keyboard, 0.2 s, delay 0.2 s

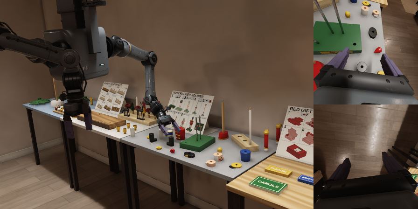R -334 372 1180, 0 100 0, 50 0 86, 94. L 56 651 1911, 47 63 -62, -78 -3 -62, 94. Base. Camera 1532, -2 23 97, 100 7 0

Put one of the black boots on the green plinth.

L> a3 r1 w4 e1
